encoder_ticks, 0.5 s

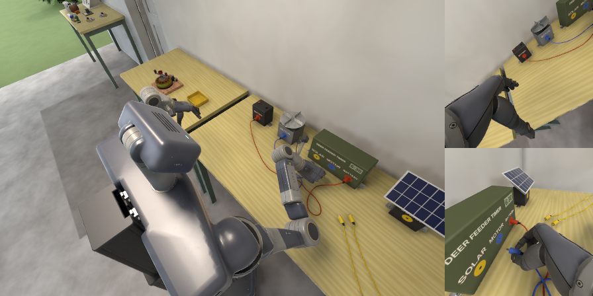R joints 10 53 -65 76 -5 -105 141, 614 -131 55, 61 3 -79, 5 -100 0, 3, tips 17 35 124, 16 59 125, 7 45 63, -10 43 56, -22 42 51. L joints -76 -66 140 125 88 -107 8, 288 393 230, 0 0 -100, -100 0 0, 96, tips 15 12 123, 21 -106 124, 4 -106 125, -13 -107 122, -28 -104 102. Torso joints 572. Base. Camera 19 -343 925, 32 55 -77, 78 -61 -12
2165,2646,1306,2914,1995,852,3656,3,17,35,124,16,59,125,7,45,63,-10,43,56,-22,42,51,1188,1298,3635,3470,3054,831,2136,96,15,12,123,21,-106,124,4,-106,125,-13,-107,122,-28,-104,102,572,0,0,2048

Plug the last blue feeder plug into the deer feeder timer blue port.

2151,2670,1335,2824,1996,884,3660,0,17,43,121,17,50,122,7,46,62,-11,42,56,-22,42,50,1188,1298,3635,3470,3054,831,2136,96,15,12,123,21,-106,124,4,-106,125,-13,-107,122,-28,-104,102,572,0,0,2048
